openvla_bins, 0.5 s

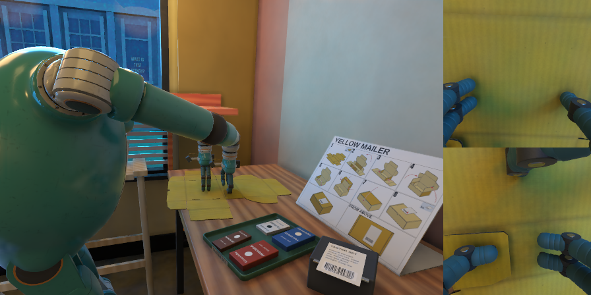R 24 178 1078, -6 93 35, -16 -36 92, 40, tips 0 -29 129, 12 28 130, -12 28 130. L -76 162 1123, -1 98 19, -16 -19 97, 98, tips 0 59 145, 12 -56 146, -12 -55 146. Base. Camera 401, 3 -98 -20

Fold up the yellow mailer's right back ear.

130 88 95 125 129 127 84 128 127 128 128 128 128 128 128 128 128 128 128 128 128 128 191 128 128 128 128 128 128 128 128 128 128 128 128
